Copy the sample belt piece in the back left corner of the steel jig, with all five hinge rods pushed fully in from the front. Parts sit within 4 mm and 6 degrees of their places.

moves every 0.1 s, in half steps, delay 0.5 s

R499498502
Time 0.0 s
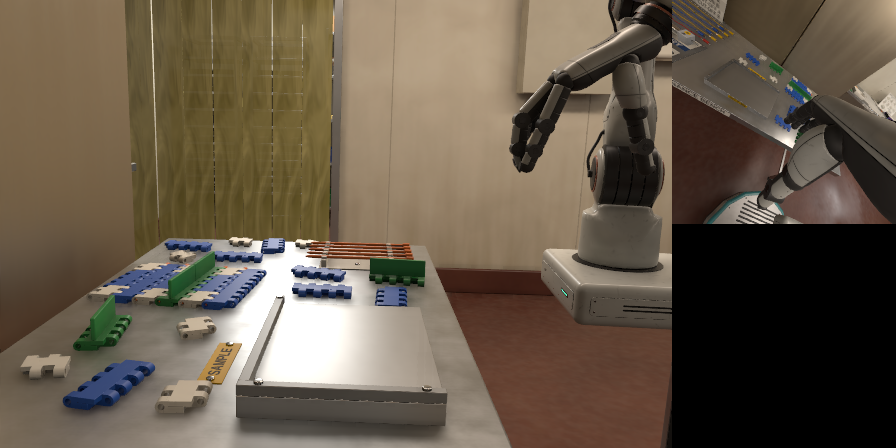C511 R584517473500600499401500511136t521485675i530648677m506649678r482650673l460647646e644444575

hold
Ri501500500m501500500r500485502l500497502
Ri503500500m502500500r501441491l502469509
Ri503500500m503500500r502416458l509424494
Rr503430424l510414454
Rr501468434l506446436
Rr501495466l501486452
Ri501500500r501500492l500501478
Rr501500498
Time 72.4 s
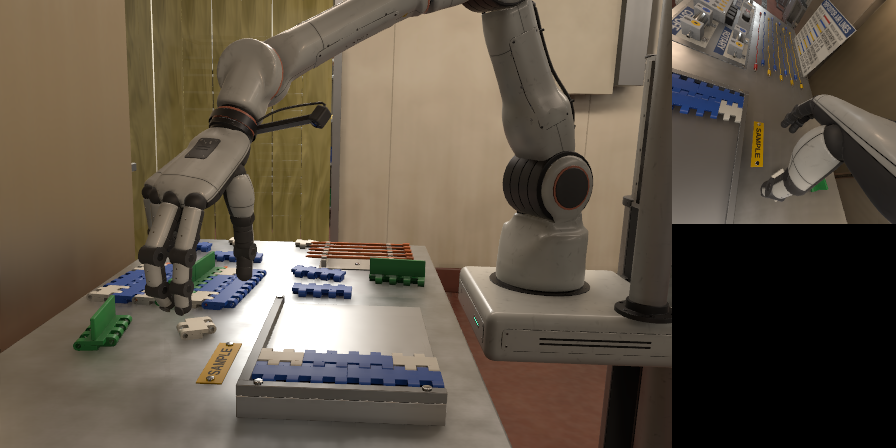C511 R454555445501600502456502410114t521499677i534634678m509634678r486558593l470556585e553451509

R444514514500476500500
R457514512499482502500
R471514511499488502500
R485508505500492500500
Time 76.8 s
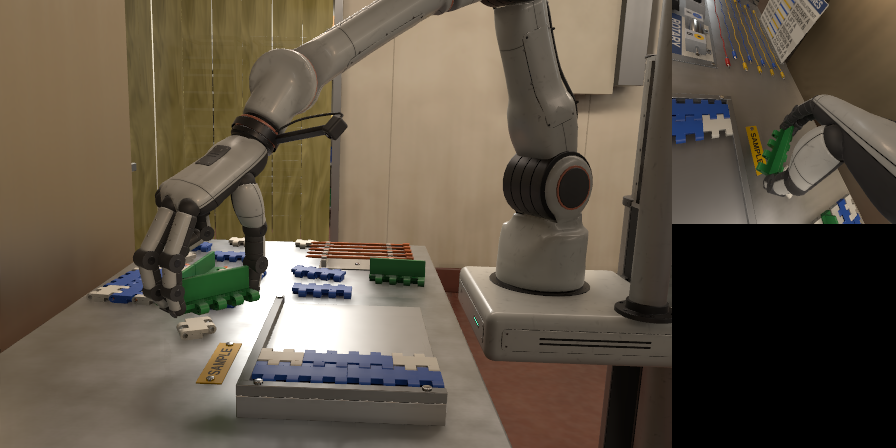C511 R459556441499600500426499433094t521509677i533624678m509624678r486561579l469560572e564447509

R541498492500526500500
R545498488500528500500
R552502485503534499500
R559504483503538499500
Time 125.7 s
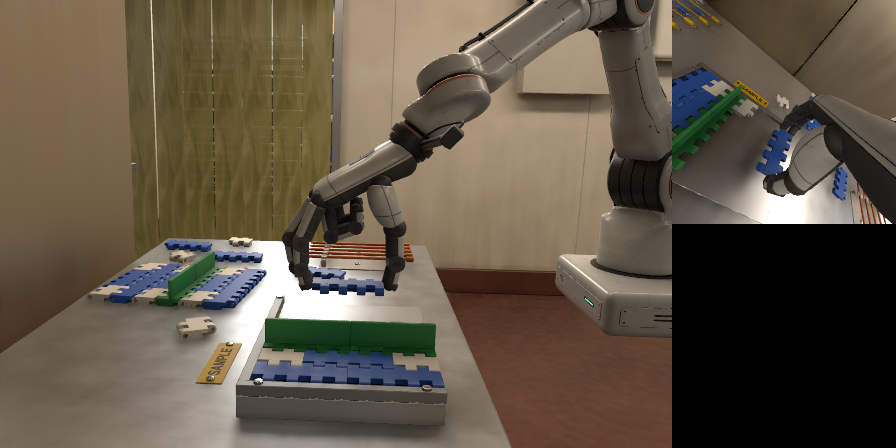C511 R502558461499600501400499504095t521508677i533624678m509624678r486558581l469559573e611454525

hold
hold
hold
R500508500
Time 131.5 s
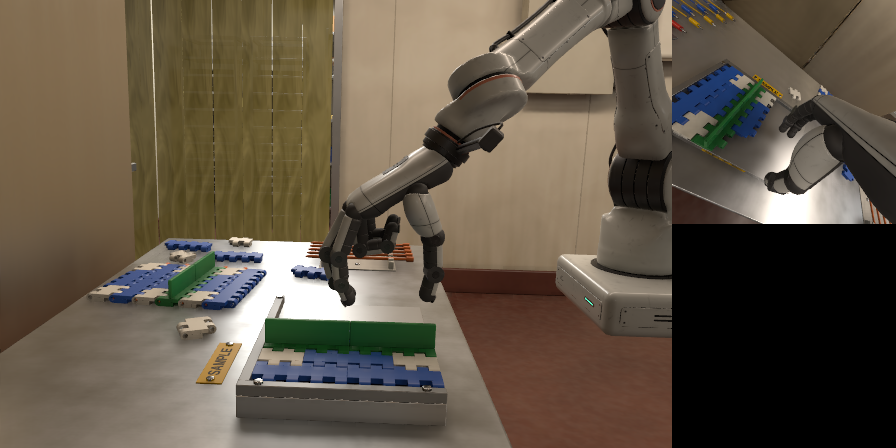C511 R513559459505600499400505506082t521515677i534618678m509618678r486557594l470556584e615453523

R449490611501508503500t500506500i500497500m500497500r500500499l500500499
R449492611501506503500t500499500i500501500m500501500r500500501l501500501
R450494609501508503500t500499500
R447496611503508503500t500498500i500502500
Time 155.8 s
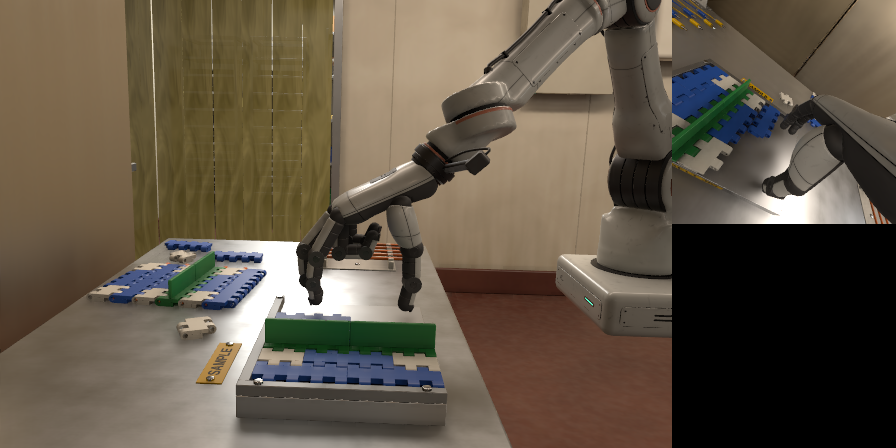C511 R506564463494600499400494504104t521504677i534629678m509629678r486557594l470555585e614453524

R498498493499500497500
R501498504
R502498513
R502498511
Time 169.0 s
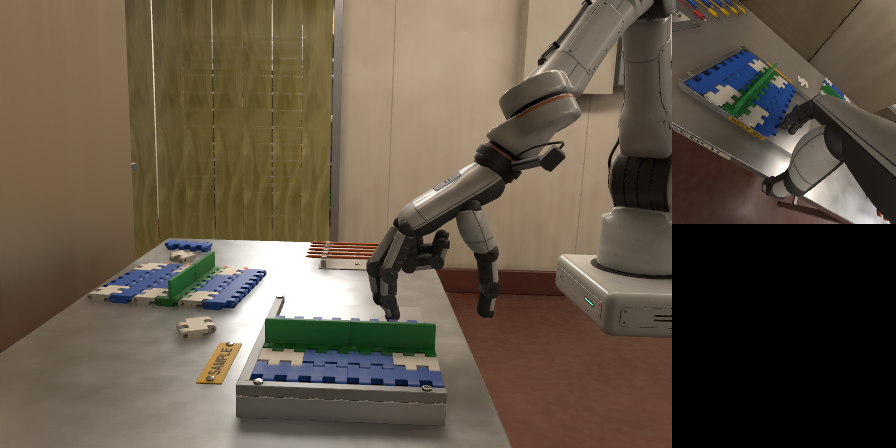C511 R531565455505600500400505505104t522504677i533629678m509629678r486557594l470556584e623449526

hold
hold
R493476502499508502500t500506500i500494500m499494500
R482454502499518502500t500511500i500488500m499489500
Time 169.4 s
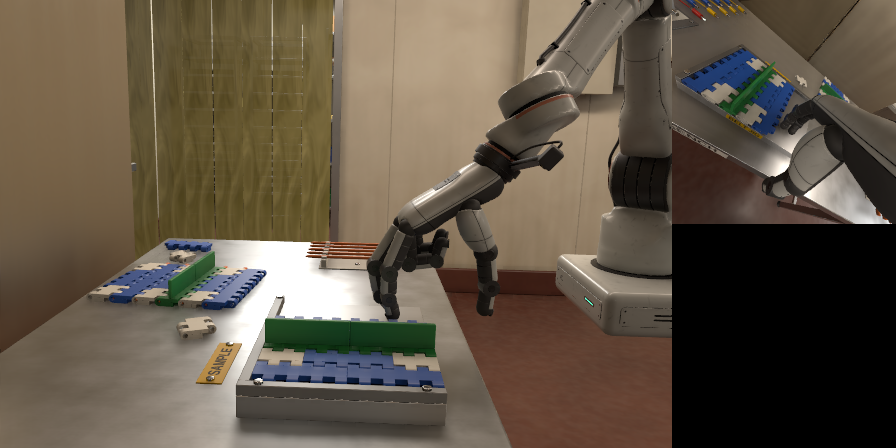C511 R531565457505600499400505505104t522504677i534629678m509629678r486557594l470556584e624449527

R468448501499530502500t500512500i500487500m500488500
R456452503502540501500t500511500i500487500m500488500
R450458503502546501500t500510500i500495500m500490500
R448460502503548503500t500503500i500495500m500495500
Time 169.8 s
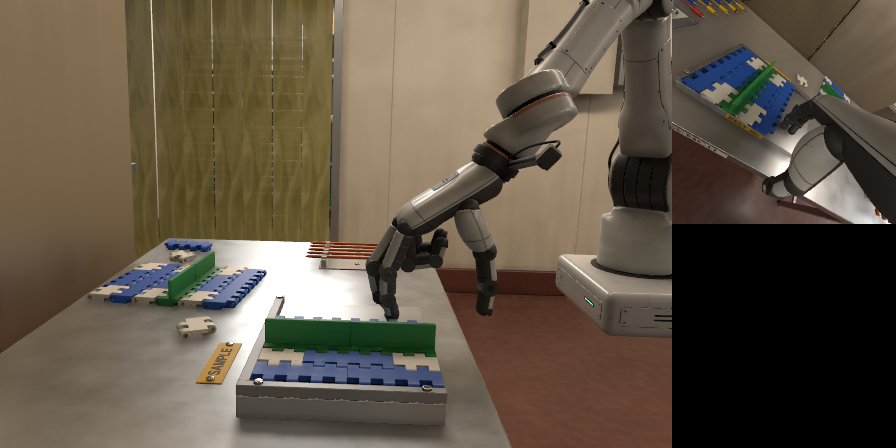C511 R531564457506600500400506506104t522504677i534629678m509629678r486557594l470556584e623449527

R451466501503546503500t500502500i500497500m500497500
R455472501501542503500t500499500i500499500
R465480502502534501500t500504500i500498500m500497500r500500498l500500499
R478486503502522501500t499501500i500499500m500499500r499500500l500499500
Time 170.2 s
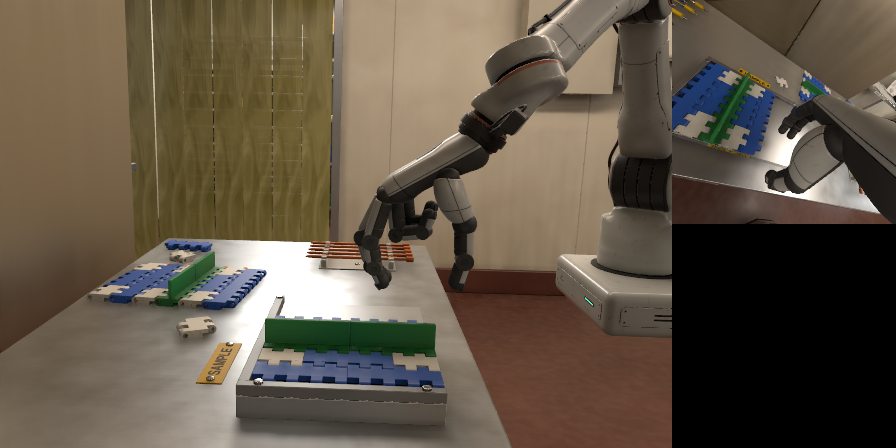C511 R523554457505600498405505530074t522518677i534613678m509614678r486557594l470556584e621451524

R491494501502510501500t500503500i500498500m500498500r500500499
R497498501t500501500i499500500m500501500r500500501l500500501
Rt500501500i499500500
Ri500501500
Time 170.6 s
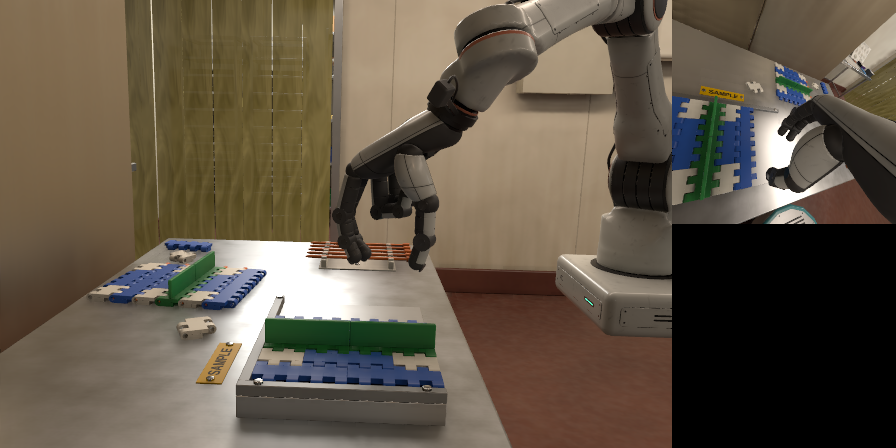C511 R512547457502600497420504560067t522521677i534610678m509609678r486557594l470556584e612457516

Ri501500500 B501500500
B508500500
B521500500
B536500500
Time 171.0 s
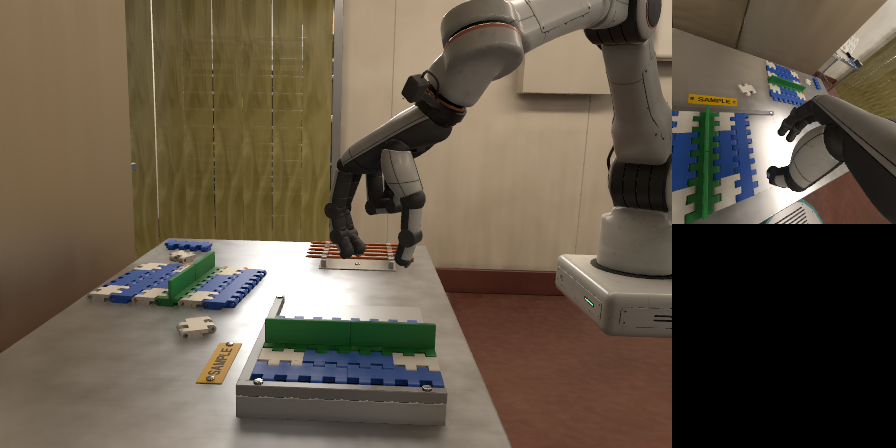C511 R510546457502600498425503566063t522524677i533609678m509608678r486557594l469555585e608461513

B547500500
R497500503 B554500500
B557500500
B557500500
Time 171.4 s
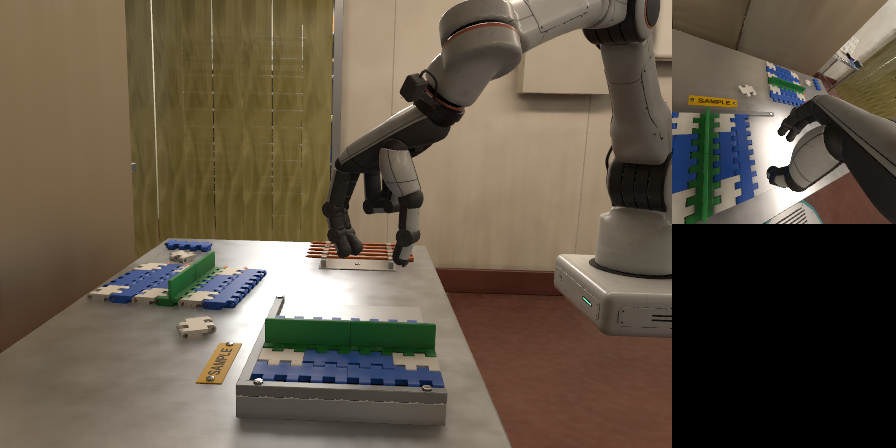C511 R508545457502600498425503566064t522524677i534609678m509609678r486557594l469555585e607461513

B551500500
B541500500
B529500500
B514500500
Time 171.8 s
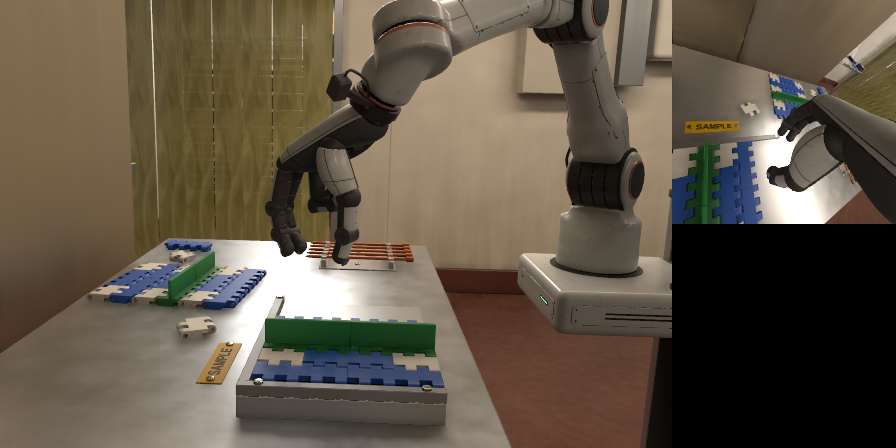C511 R486546458502600498425503566064t522524677i534609678m509609678r486557594l469555585e588461514

hold
hold
hold
hold
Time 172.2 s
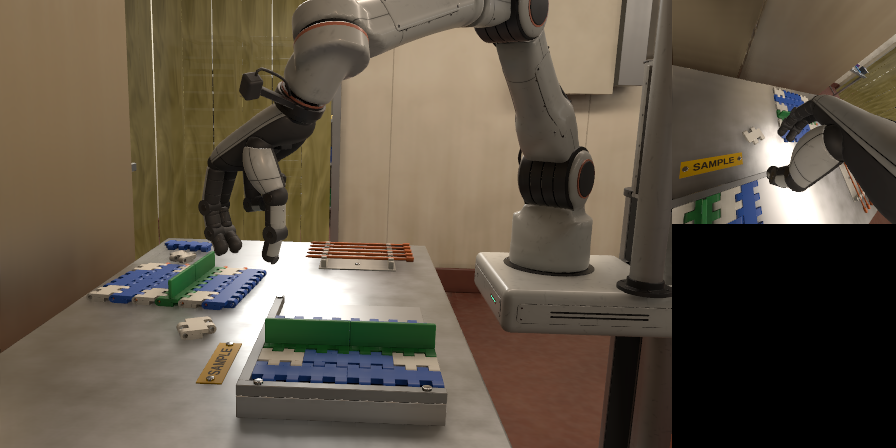C511 R465546459503600498425503566064t522524677i534609678m509609678r486557594l469555585e566461515

R493492502500508500500
R485490501500518500500
R470516502501530503500
R459548502503540503500
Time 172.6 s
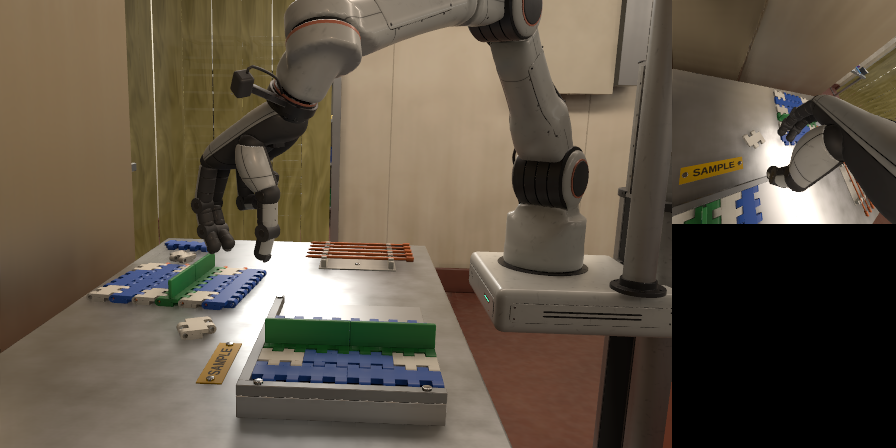C511 R464545459502600498425503566064t522524677i534609678m509609678r486557594l469555585e562461515

R457572501504544501500
R460578500502542501500
R471568502501530503500
R484550503499516502500
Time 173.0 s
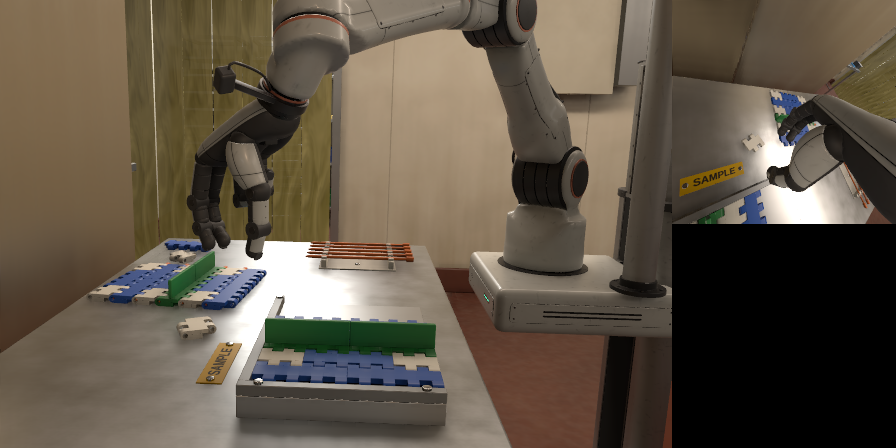C511 R461545459502600498431503573064t522524677i534609678m509609678r486557594l469555585e560463513

R495524502
R499506502500502500500
hold
hold
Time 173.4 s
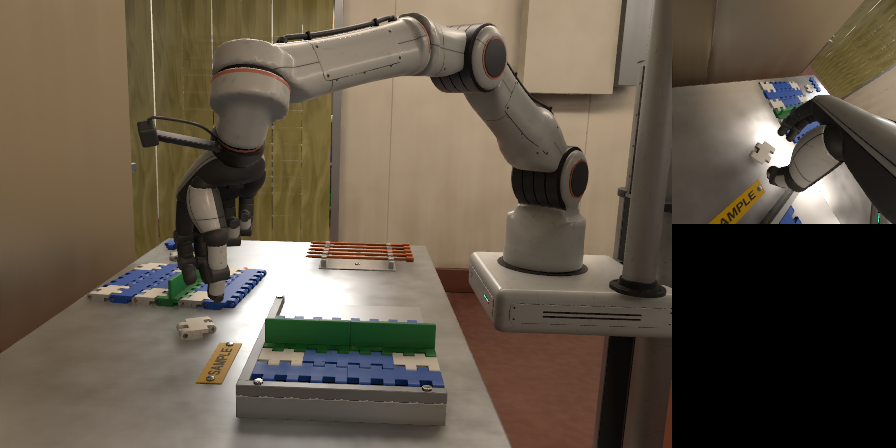C511 R452560459501600500457500591064t522524677i534609678m509609678r486557594l469555585e547481503

R502516505
R502532505499500502500
R501536504
R501526503
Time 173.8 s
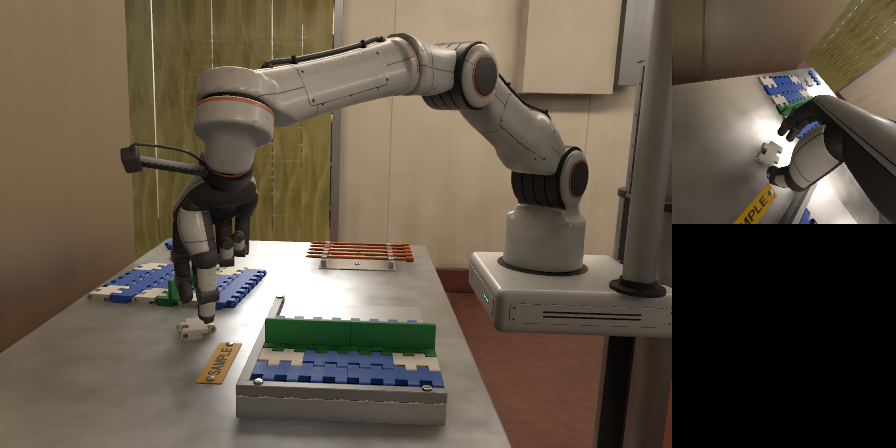C511 R450565459500600500462500593064t522524677i534609678m509609678r486557594l469555585e543488500

R503514503
hold
hold
Rt500505500i500495500m500495500
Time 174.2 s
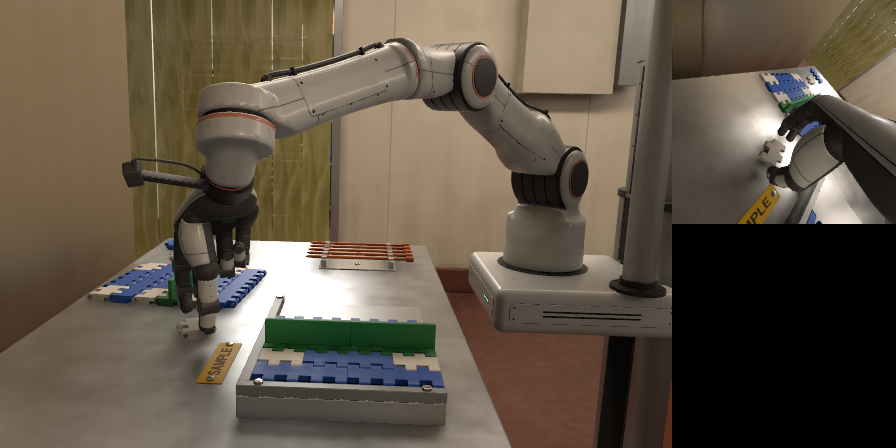C511 R450570460500600500462500593064t522524677i534609678m509609678r486557594l469555585e543489500

Rt500511500i500489500m500489500
Rt500512500i500488500m500488500
Rt500511500i500495500m500495500
Rt500499500
Rt500505498i499498499m500498499r500500499l501500499
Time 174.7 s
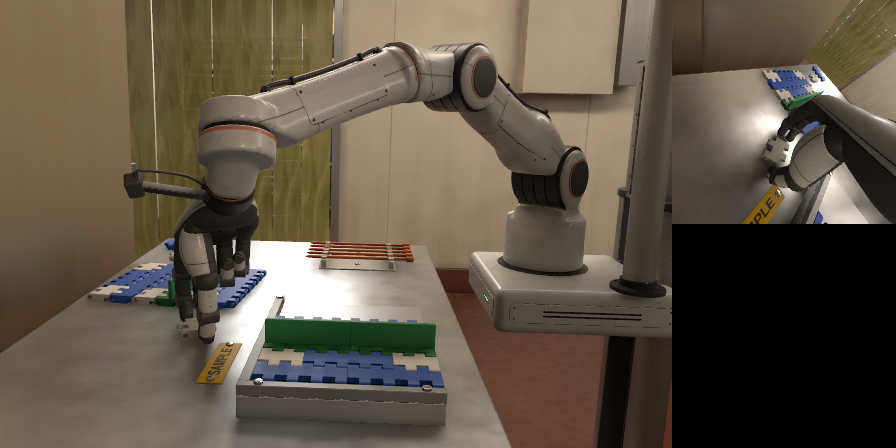C511 R450573460500600499462500593064t522524677i534609678m509609678r486557594l469555585e543489500

Rt500510498i499494499m500495498r500500496l501501496
Rt501516497i499493499m500493498
R508490503502496501500r500500496l501501496
R516472504502488501500t501515497i499492498m500493498r500500496l501501497
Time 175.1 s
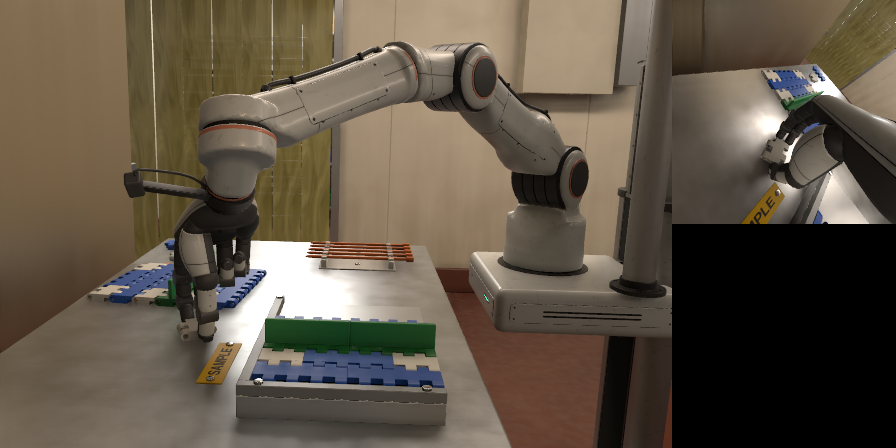C511 R450572459500600499462501592047t522531677i534599678m509599678r486557594l469555585e543489500

R529454502500478500500r500500496l501501497
R544448503500466500500r500501496l500501497
R552456504500460500500r500501496l500501497
R558464504500458500500
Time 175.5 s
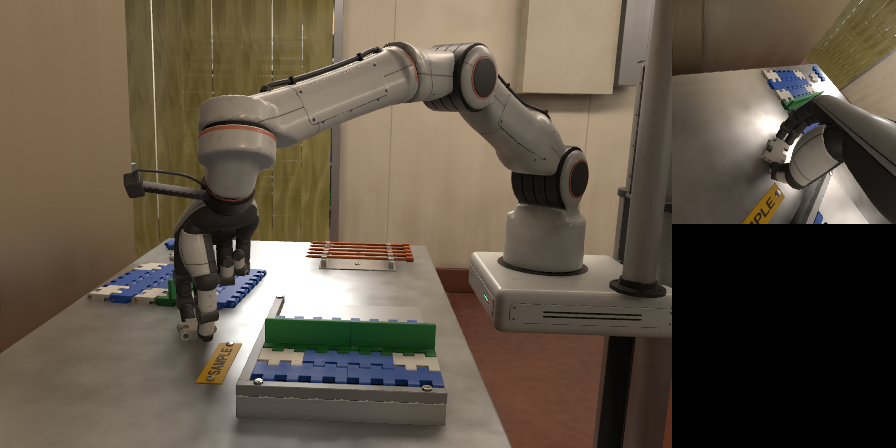C511 R450573460500600499462500592045t522532676i534598678m509598677r486557590l470556581e543489500

R558472504500456500500r500501496l500501497
R559476502500456500500
R558478504500456500500r499501497l500501497
R556482503500456500500
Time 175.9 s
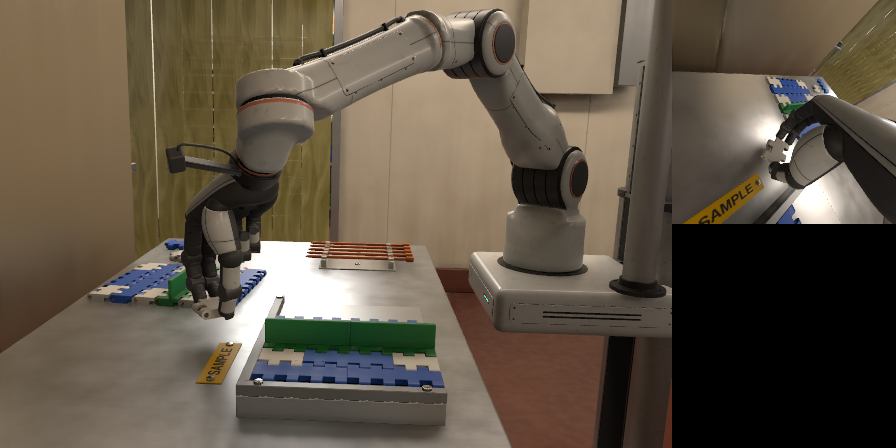C511 R457564460500600500443500582045t521532676i534598678m509598678r486557586l470558577e550476505

R556488503500456500500r499502498
R556492503501456498500
R556496505501458498500
R554504505498460499500
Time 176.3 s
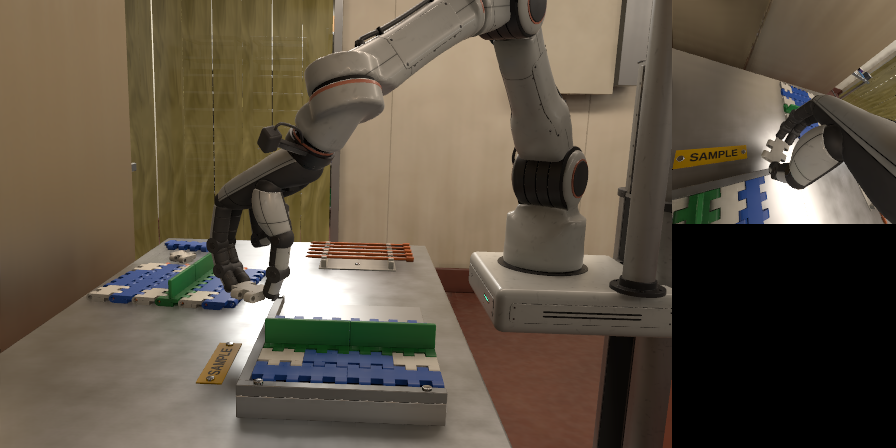C511 R470559460499600500419500558044t521532676i534598678m509598678r486558581l469559574e564460515

R544512503498466499500
R528520504498476499500
R516520504499488497500
hold
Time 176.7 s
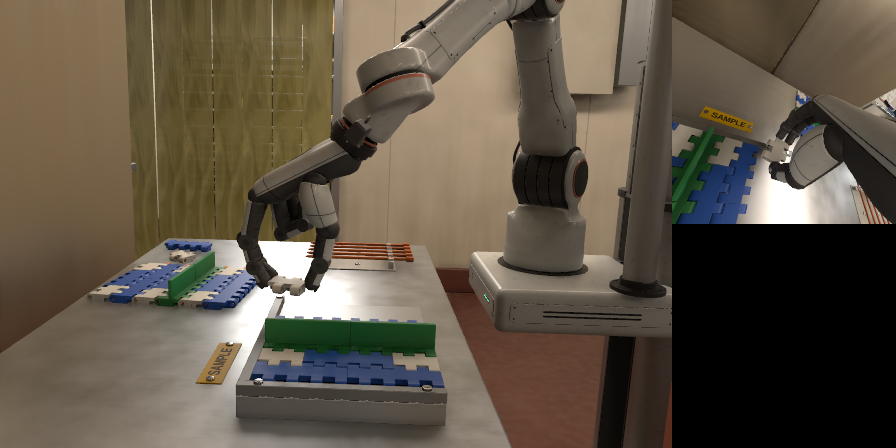C511 R482557461499600501404499527044t521532676i534598678m509598678r486560580l469560572e576450526

hold
hold
R496508501500502500500
R494518500500504500500
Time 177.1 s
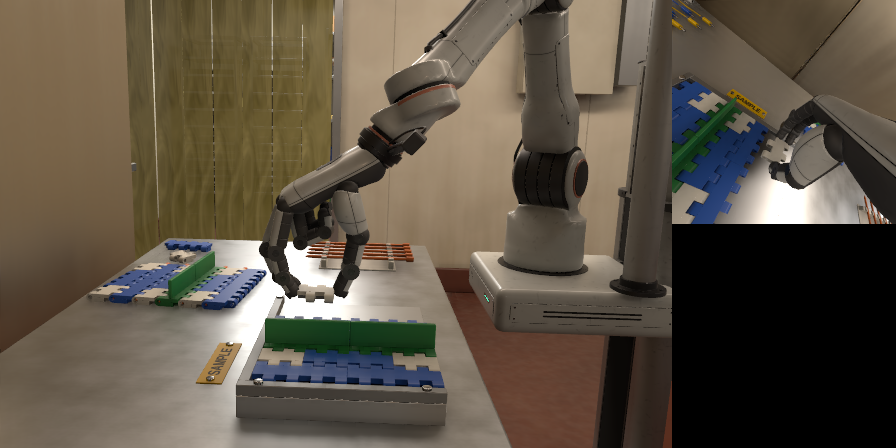C511 R490560461499600500400499505044t521532676i534598678m509598678r486560579l469560572e583447533

R496524501
R499520502
R501510503
hold
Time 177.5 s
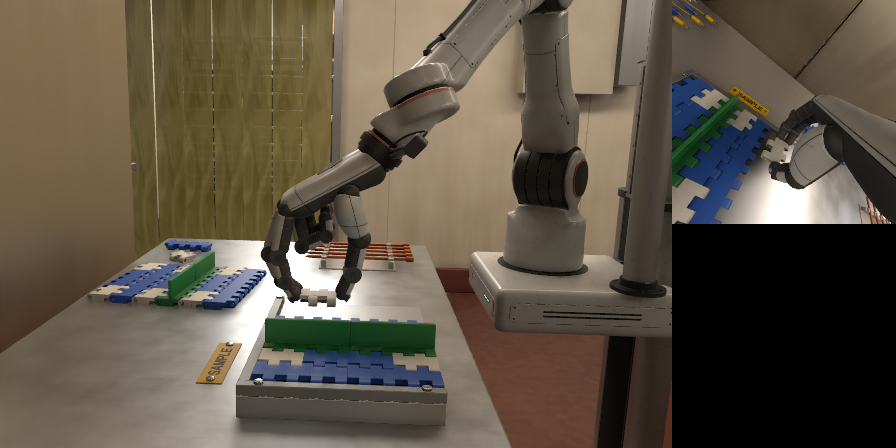C511 R490561461500600500400500504044t521532676i534598678m509598678r486560579l469560572e583447533

hold
Rt501507499i500496499m500496499
Rt500501500i500499500m500499500
Rt500499500i500501500m500501500
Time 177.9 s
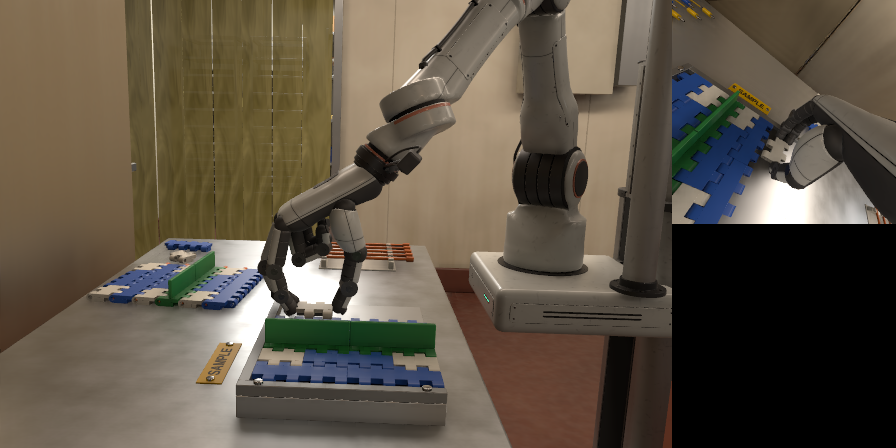C511 R489566461500600500400500506044t521532676i534598678m509598678r486560579l469560572e580448531

Rt500499500i500502500m500502500
Rt500499500i500503500m500503500
Rt500498500m500503500
Ri500502500
Rt500499500i500502500m500503500r500499501l500499501
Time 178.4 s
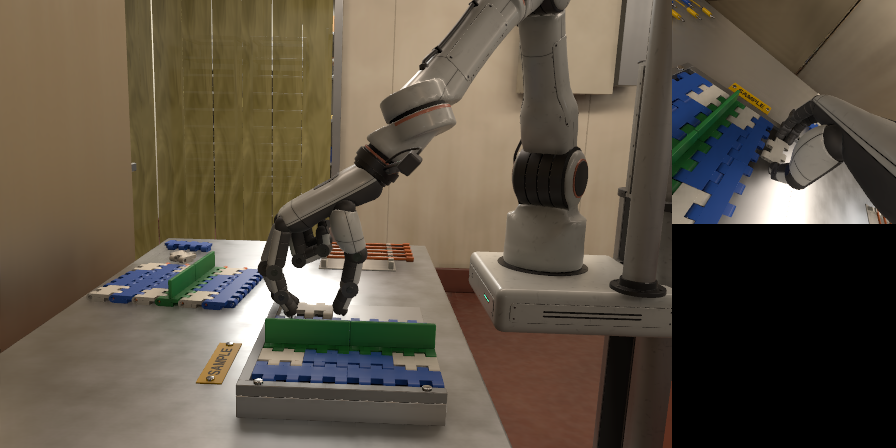C511 R489566461500600500400500506046t521531677i534598678m509598678r486560579l469560572e580448531

hold
hold
R503496503499500508500
R508490503502500524500m500503500r500501500
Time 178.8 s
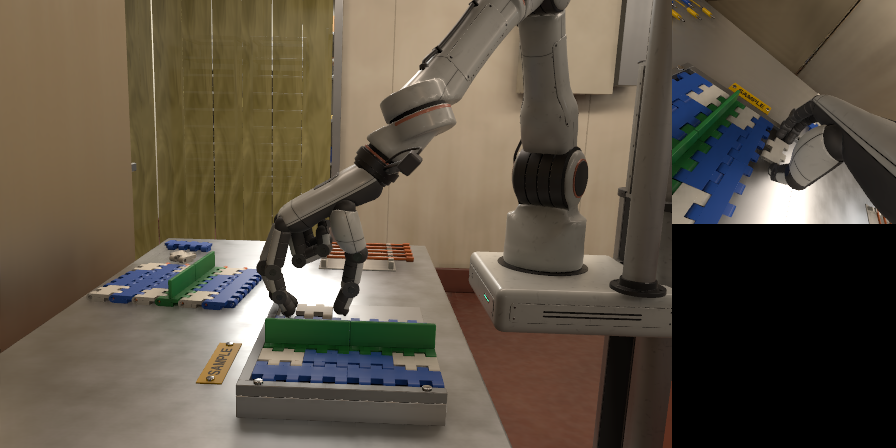C511 R489566461500600500400500506052t521529677i534602678m509601678r486560579l469560572e580448531

R509484499503498533500m500501500r501500502l500500502
R507486492501498532500r501499506l500500504
R495492492500498523500i500501500r500499505l500499504
R474498497500498513500r499499509l502496505
R467500503l502497505
R475500504l501499505
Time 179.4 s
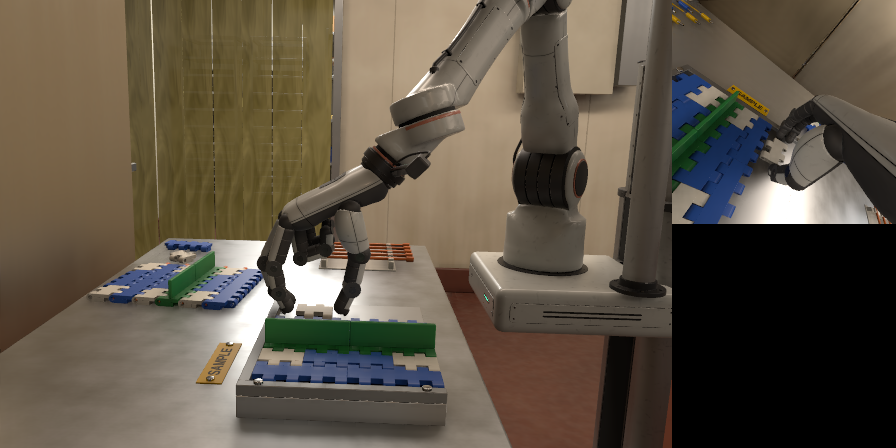C511 R489565461492600501401492506054t521528677i534603678m509604678r486559581l468559573e582447531

R489496502r500500502l501500502
R497498503l500500502
R508498507t500501500
R526498516
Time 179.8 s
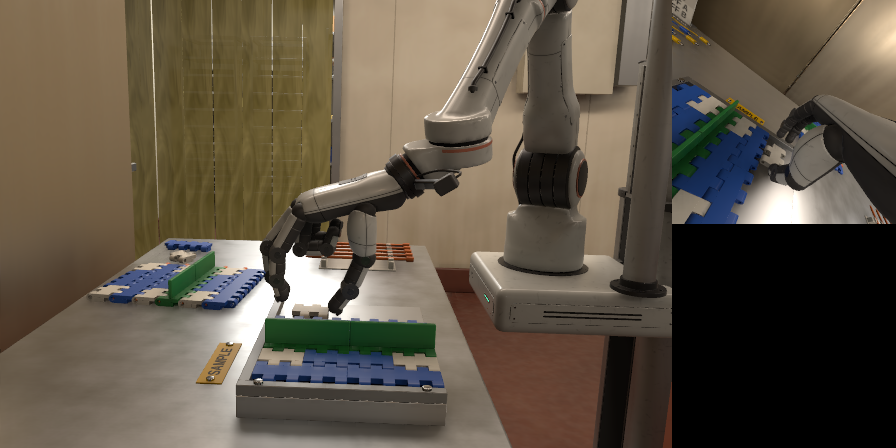C511 R487563459474597501403474504054t521528677i534604678m509604677r486558587l469557578e583447530

R540498538499500491500
R547498570499500478500r500500501l501500501
R539504569499500468500
R526510533498500463500
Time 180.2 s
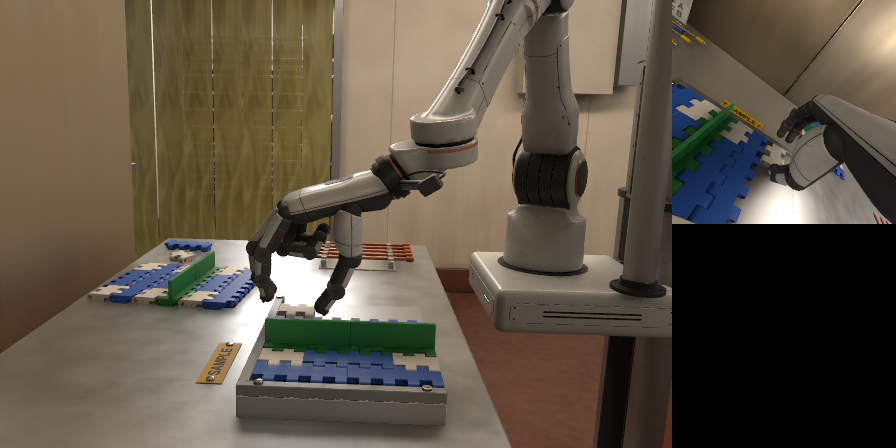C511 R483563460474597501403474504055t521528677i534604678m509604677r486557592l470555583e582448529

R510510497499500468500
R499504480500500481500
R494498476501500492500
R494496476499500496500
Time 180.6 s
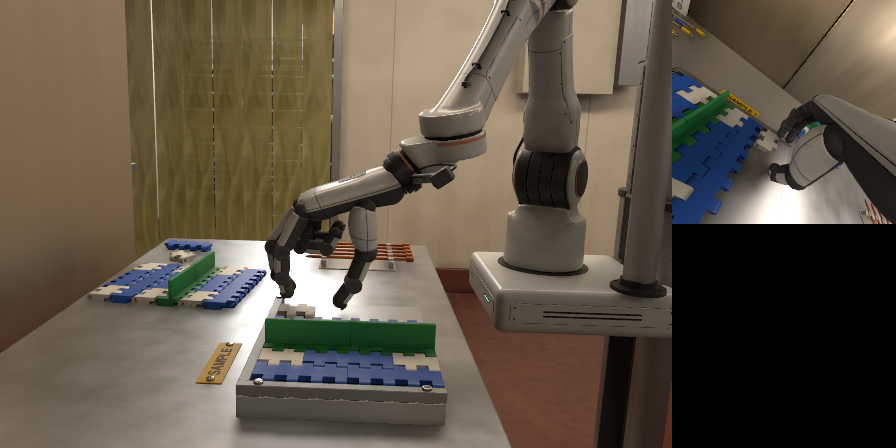C511 R491563468481598501402481504054t521529677i534604678m509604677r486557593l469555584e587445537

R494496481499500497500
R496498488499500497500
R498498499
R501500509
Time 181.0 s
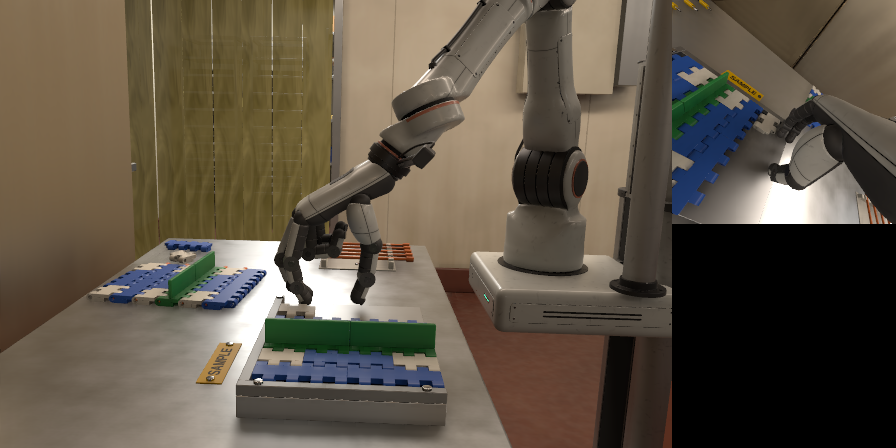C511 R495566470502600500400502504054t521529677i534604678m509604677r486557594l470555584e586445538

R502500511
R501498509
hold
hold
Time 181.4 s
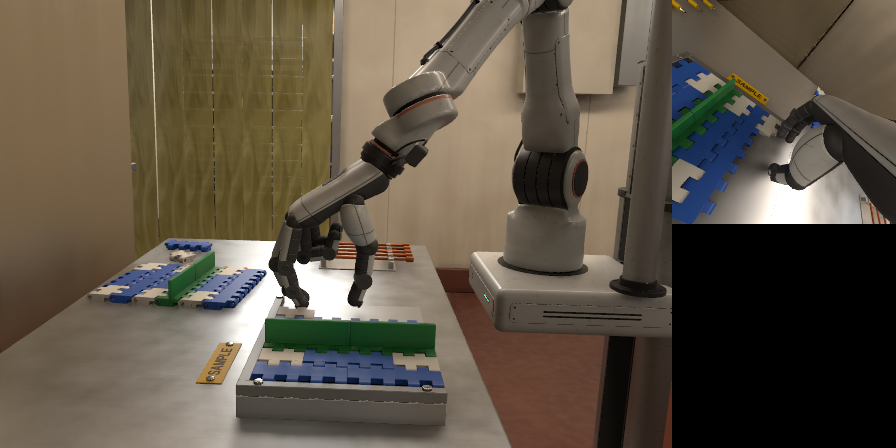C511 R494565466505600500400505505054t521529677i533603678m509604677r486557594l470555584e583446535

hold
R489482517t500494500i500506500m500506500
R478468537t500488500i500512500m500511500
R462464563500502500500t500484500i500516500m500516500
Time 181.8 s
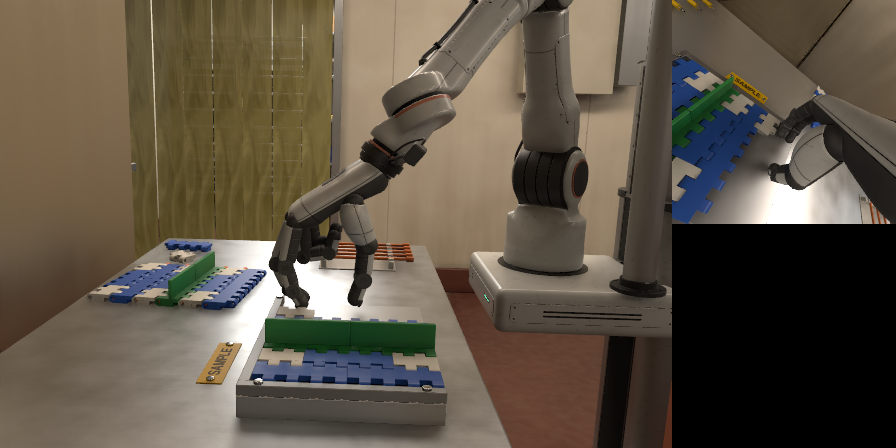C511 R494565467505600499400505505054t521529677i534604678m509604677r486557594l470555584e584446536

R448470585499504502500t500483500i500517500m500517500
R437474598499504502500t500482500i500517500m500517500
R436480600t500486500i500513500m500513500
R438486601501504503500
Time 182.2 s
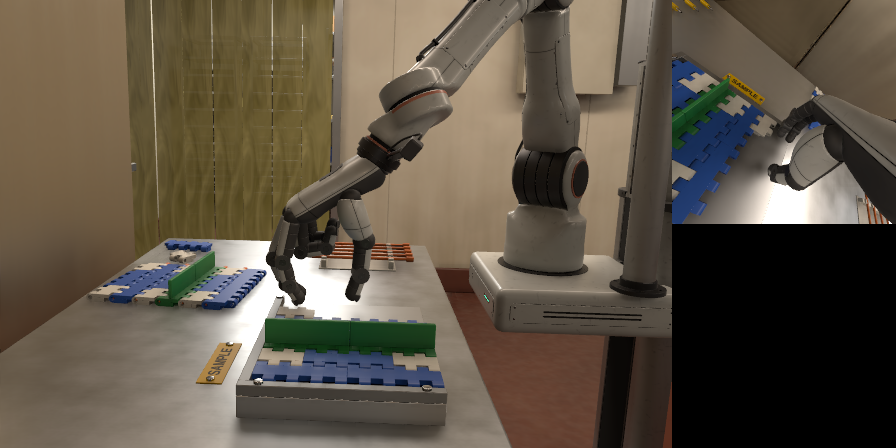C511 R492563470505600499400505504060t521526677i534607678m509608678r486557594l470555584e584445537

R437488605
R437490603501504503500
R435492602503504503500
R435496602503504503500
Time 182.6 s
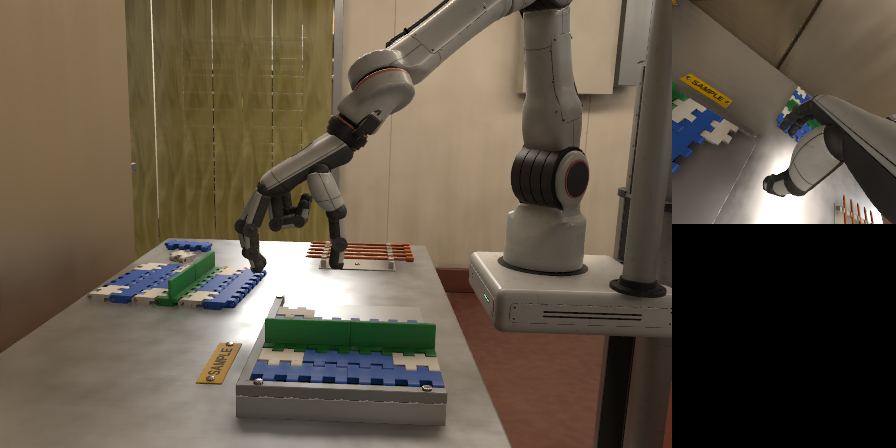C511 R480557488505600498400505506104t521504677i534629678m509629678r486557594l470555584e587444543

R435496602501504503500
R435498604501504503500
R437498603502504505500
R437502605502504505500
